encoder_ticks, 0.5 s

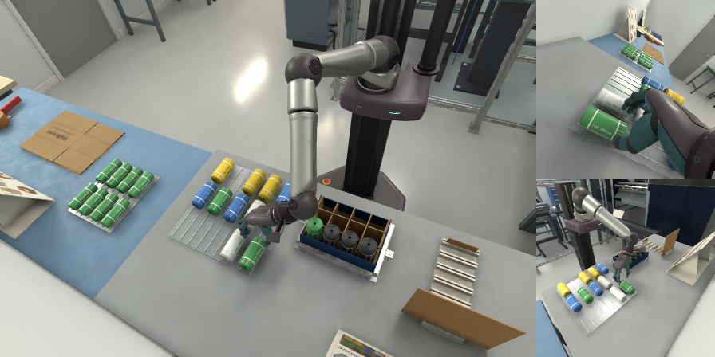R joints 29 73 41 66 85 -74 -43, 681 -215 74, 19 -14 -97, -10 -99 12, 53, tips 15 13 124, 24 80 125, 7 81 125, -10 40 66, -22 39 60. Torso joints 755. Base. Camera 1073 85 955, -55 -31 -78, -37 92 -11
2375,2878,2519,2800,3011,1209,1555,53,15,13,124,24,80,125,7,81,125,-10,40,66,-22,39,60,755,0,0,2048

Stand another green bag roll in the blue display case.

2367,2893,2514,2789,3008,1208,1567,52,15,13,124,24,80,125,7,81,125,-10,40,65,-21,39,60,755,0,0,2048
